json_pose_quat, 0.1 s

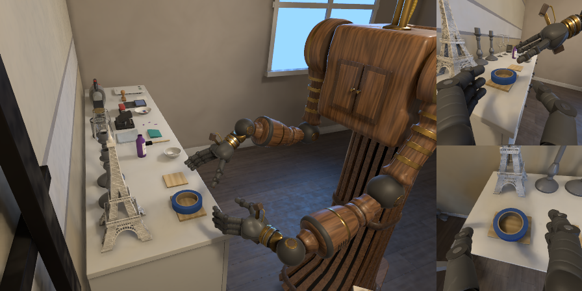R 605 -205 126, 81 13 -58, 16 -99 1, 126, tips 0 -76 145, 23 74 147, 0 74 147, -23 74 146. L 596 -22 102, 29 -96 0, -96 -29 0, 84, tips 0 52 145, 23 -50 147, 0 -50 147, -23 -50 147. Camera 970 587 707, -42 -78 -47, -89 46 3
{"right": {"position": [0.605, -0.205, 0.126], "rotation": [0.032, -0.884, -0.076, -0.460], "gripper": 0.126, "thumb": [0.000, -0.076, 0.145], "index": [0.023, 0.074, 0.147], "middle": [0.000, 0.074, 0.147], "ring": [-0.023, 0.074, 0.146]}, "left": {"position": [0.596, -0.022, 0.102], "rotation": [0.421, 0.568, -0.420, 0.570], "gripper": 0.084, "thumb": [0.000, 0.052, 0.145], "index": [0.023, -0.050, 0.147], "middle": [0.000, -0.050, 0.147], "ring": [-0.023, -0.050, 0.147]}}

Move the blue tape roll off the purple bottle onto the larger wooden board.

{"right": {"position": [0.600, -0.206, 0.131], "rotation": [0.038, -0.884, -0.070, -0.460], "thumb": [0.000, -0.075, 0.145]}, "left": {"rotation": [0.420, 0.568, -0.420, 0.569], "index": [0.023, -0.050, 0.146], "middle": [0.000, -0.050, 0.146], "ring": [-0.023, -0.050, 0.146]}}
